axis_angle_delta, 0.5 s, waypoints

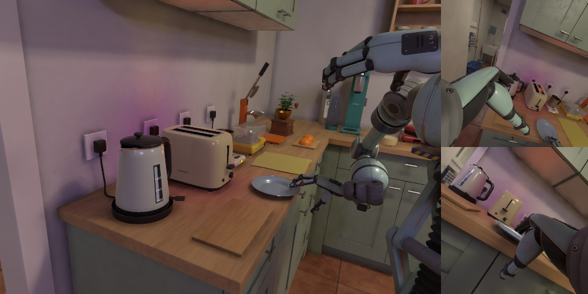R 283 -346 5, 47 -49 -73, 50 -53 68, 96, tips 15 -8 124, 21 104 125, 4 104 125, -13 105 122. L 478 18 430, -25 -79 -56, -92 38 -13, 96, tips 15 12 123, 21 -106 124, 4 -106 125, -13 -107 122. Camera 870 424 446, -31 -91 -29, -95 31 6

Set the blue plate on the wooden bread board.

right position: 0.1 -0.6 0.4; rotation: -0.71 -0.71 0.00 18.0; gripper: 5.7; thumb: 0.0 2.3 0.0; index: 0.0 -2.1 0.1; middle: 0.0 -2.1 0.0; ring: 0.0 -2.1 0.0
left position: 0.0 0.0 0.0; rotation: -0.31 -0.95 0.09 0.1
